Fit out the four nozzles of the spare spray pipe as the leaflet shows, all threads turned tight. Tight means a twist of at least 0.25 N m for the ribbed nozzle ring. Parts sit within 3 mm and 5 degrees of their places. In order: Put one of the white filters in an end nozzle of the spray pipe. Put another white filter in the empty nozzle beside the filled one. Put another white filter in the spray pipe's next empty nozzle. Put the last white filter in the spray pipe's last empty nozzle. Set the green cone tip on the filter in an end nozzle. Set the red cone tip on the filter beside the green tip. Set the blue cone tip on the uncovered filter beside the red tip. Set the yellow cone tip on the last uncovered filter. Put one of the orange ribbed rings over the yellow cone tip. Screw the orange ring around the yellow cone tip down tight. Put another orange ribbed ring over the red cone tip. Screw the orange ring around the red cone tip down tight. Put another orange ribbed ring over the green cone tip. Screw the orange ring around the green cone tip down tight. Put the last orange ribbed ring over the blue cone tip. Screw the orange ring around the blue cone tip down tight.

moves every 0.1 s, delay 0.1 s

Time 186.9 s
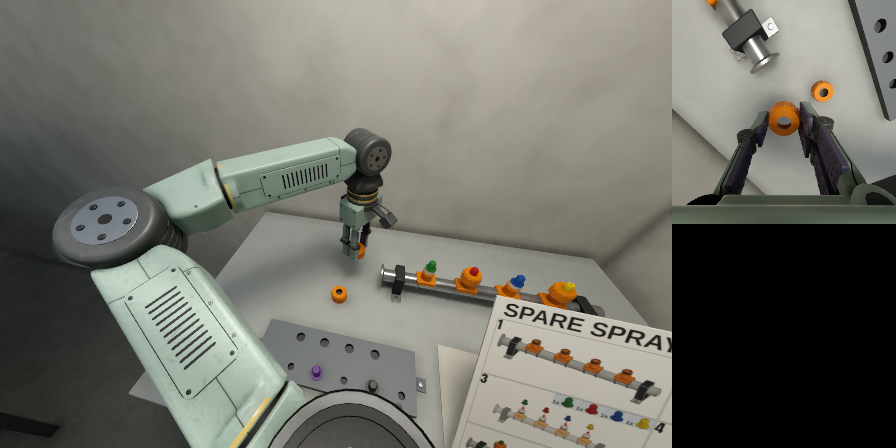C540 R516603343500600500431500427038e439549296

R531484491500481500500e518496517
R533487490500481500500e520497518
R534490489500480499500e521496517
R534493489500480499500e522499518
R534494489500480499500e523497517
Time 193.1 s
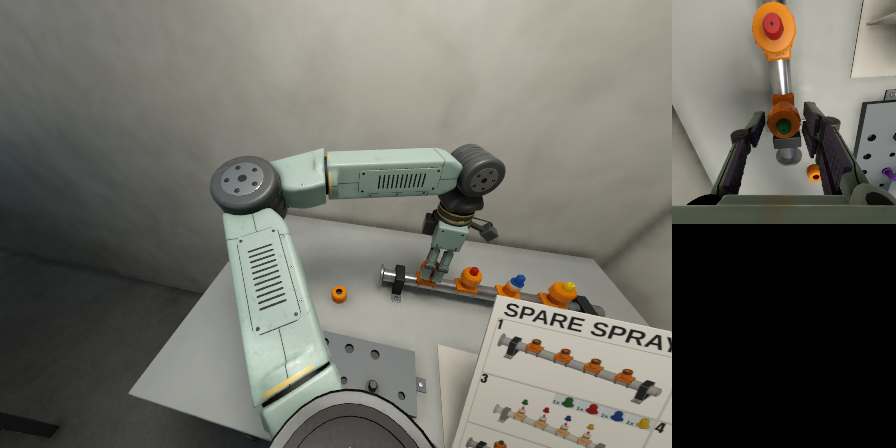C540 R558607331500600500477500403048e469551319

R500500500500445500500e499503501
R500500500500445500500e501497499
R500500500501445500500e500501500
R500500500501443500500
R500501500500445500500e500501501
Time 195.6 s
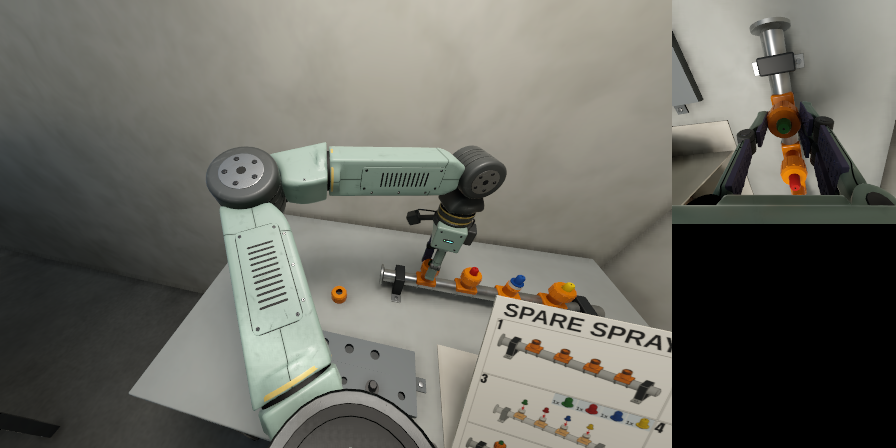C540 R558608331499600500543500591038e469547318

R500500500500557500500
R500500500500556500500e500522508
R500500500500557500500
R500500500500557500500
R500500500500556500500
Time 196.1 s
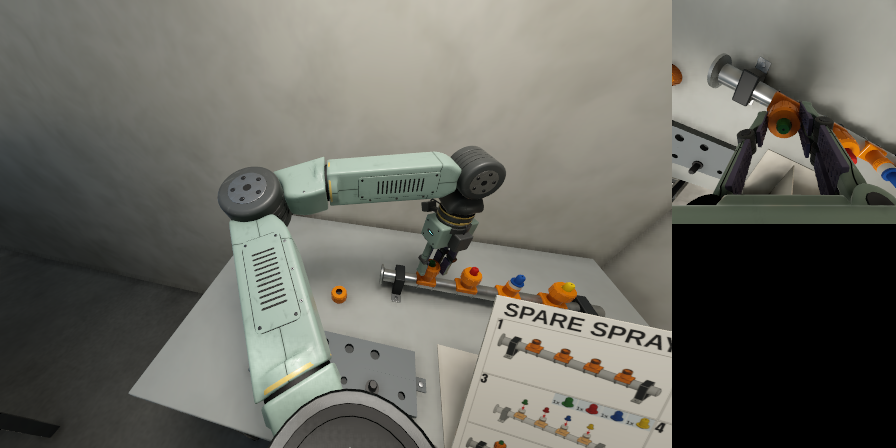C540 R558608331500600500598500517038e469557322

R501500500500557500500e501512504
R501500500500558500500e501503501
R501500500500557500500
R501500500500557500500e501499500
R501500500500557500500e501498500
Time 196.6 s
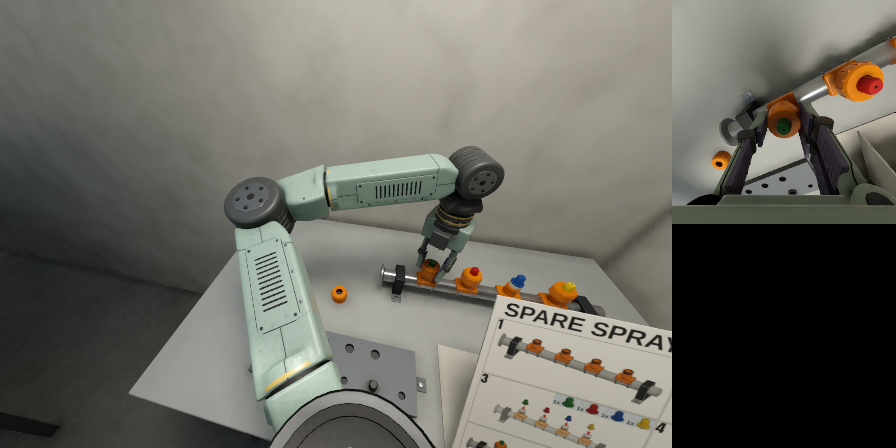C540 R558608331500600500568500427038e469562323

R501500500500557500500
R501500500500556500500e501496499
R501500500500557500500
R501500499500557500500e502498500
R501500499500558500500e501498500
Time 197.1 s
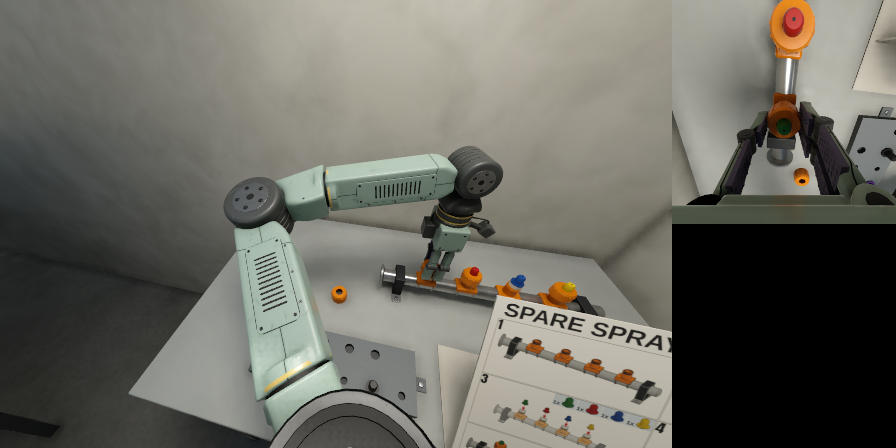C540 R558608331501600500475500403038e469562323

R501500499500556500500
R501500499500557500500e502498500
R501500499500557500500e501496499
R501500499500556500500
R501500499500557500500e501498500
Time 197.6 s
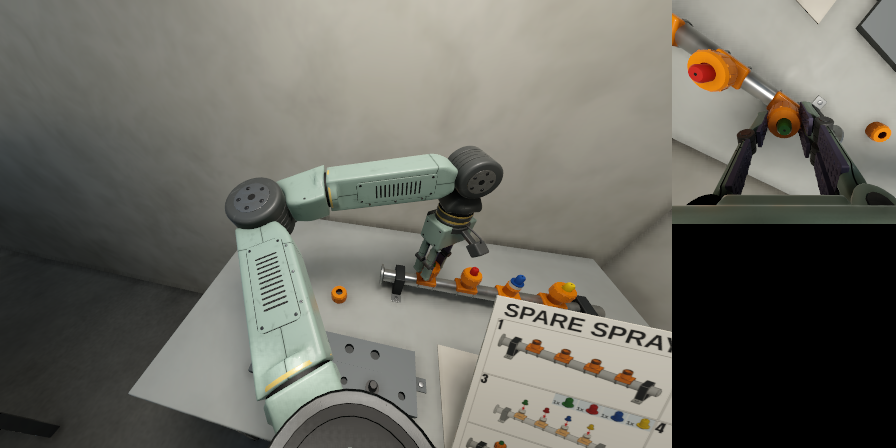C540 R558608331500600500405500470038e469562323

R501500499500557500500e501497500
R500500499500557500500e500496499
R500500499500557500500e500497499
R500500499500557500500
R500500499500558500500
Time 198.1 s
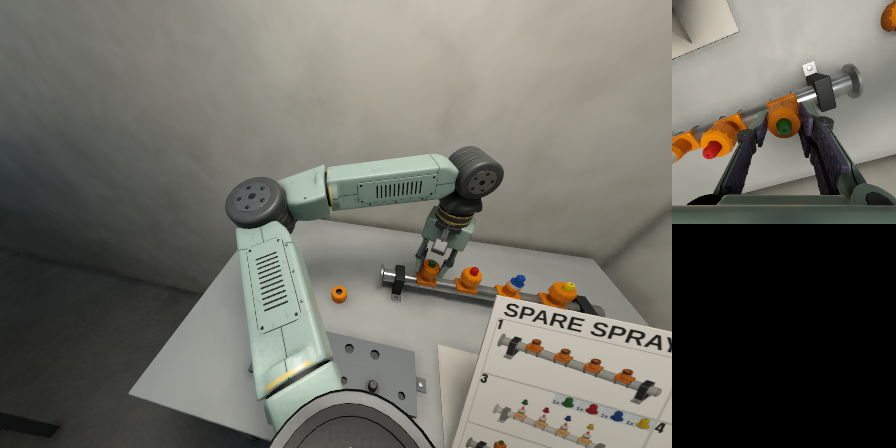C540 R558608331500600500423500564038e470561323

R500500499500546500500
R500500499500523500500
R500500499500507500500
hold
hold
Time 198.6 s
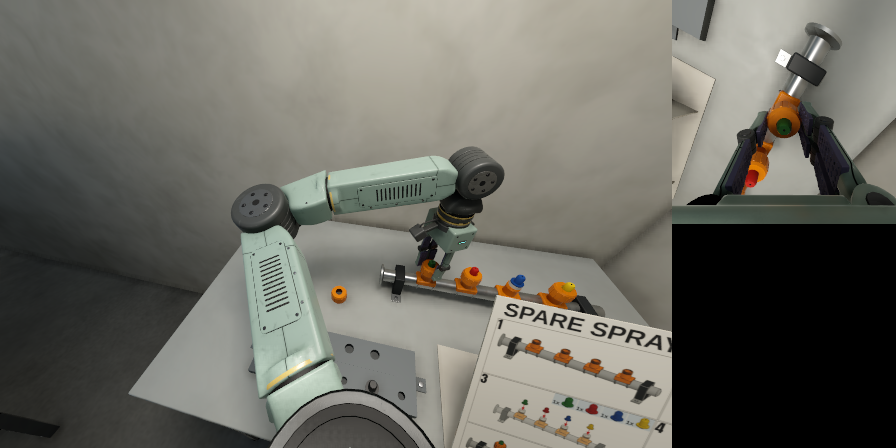C540 R558608331500600500474500597038e470566324

R500500499500500500510
hold
hold
R500500499500499500500
hold
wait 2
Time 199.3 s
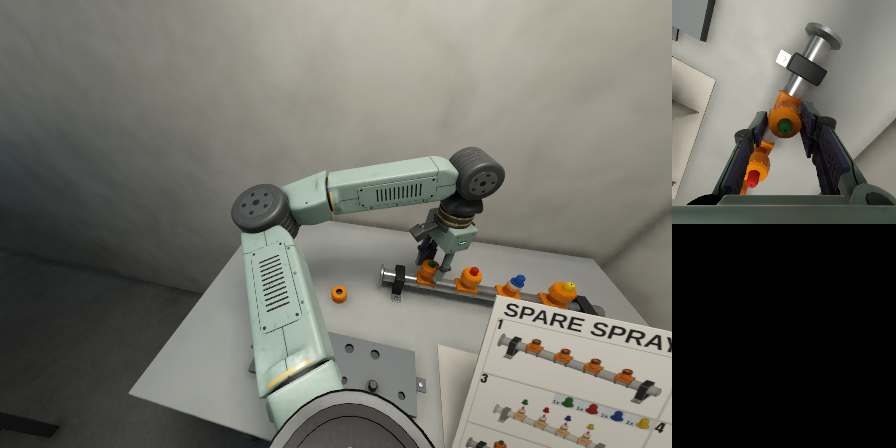C540 R559608331500600500474500597046e470566324

hold
R500500500500488500500
R500500500500467500500
R499500501500450500500
R500500501500443500500
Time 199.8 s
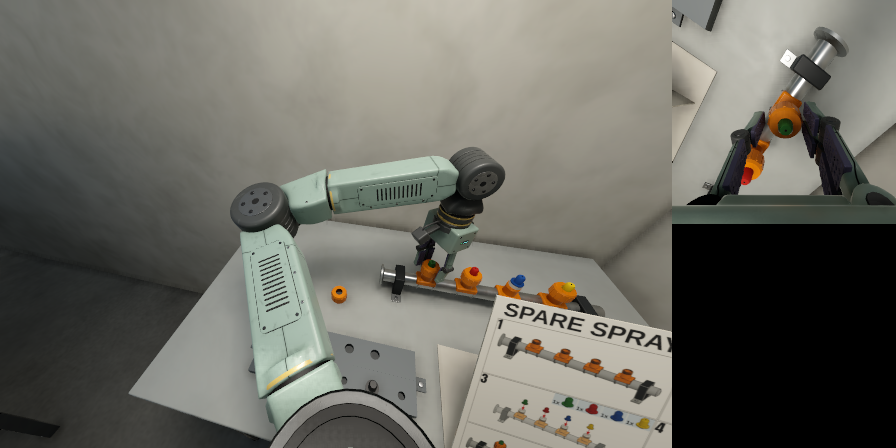C540 R558608331500600500456500590048e470564324

R500500500500443500500e498479493
R500500500500443500500
R500500500500443500500
R500500500500442499500
R500500500500443500500e498492497
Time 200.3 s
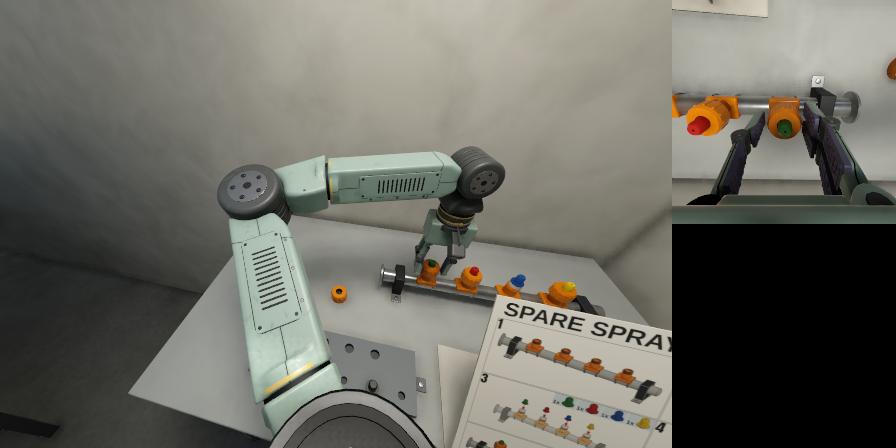C540 R558608331500600500401500510048e469554321

R500499500500444500500e499497499
R500500500500443500500e500500500
R500500500500443500500e499499499
R500500500500444500500e499496498
R500500500500443500500e499501500
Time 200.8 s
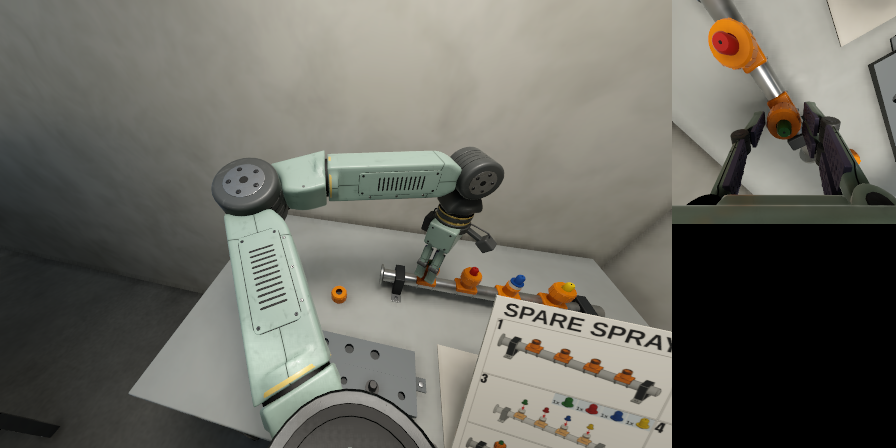C540 R558608331500600499437500422048e469552320

R500500500500443500500e499498499
R500500500500443500500e500502501
R500500500501444500500e500500500
R500500500500443500500e500505502
R500500500500443500500e500500500
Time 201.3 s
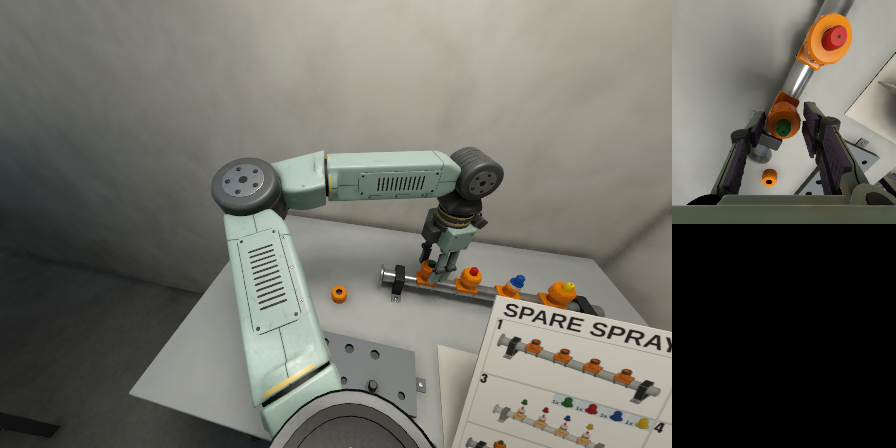C540 R558609331500600500533500405048e469552319

R500500500500442500500e500498499
R500500500500443500500e501500500
R500500500500442500500e500497499
R500500500500442500500e500502501
R500500500500443500500e500498499
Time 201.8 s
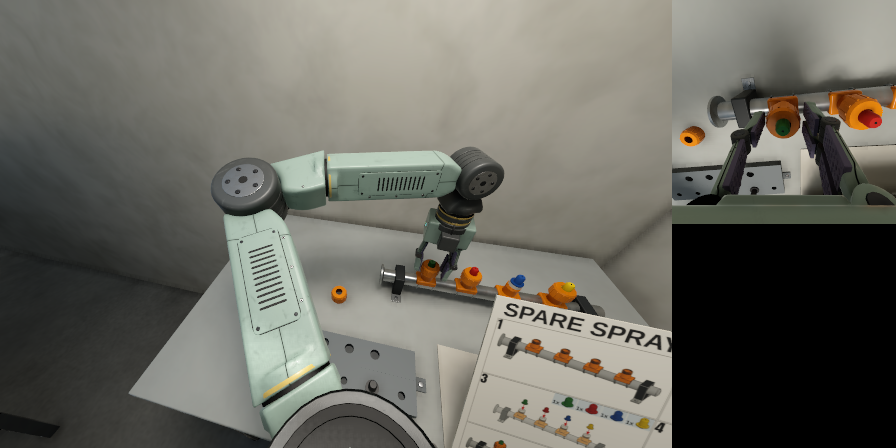C540 R558608331500600500597500477048e469551319

R500500500500443500500e501505502
R500500500500443500500
R500500500500444500500e501497499
R500500500500443500500e501499500
R500500500500455500500
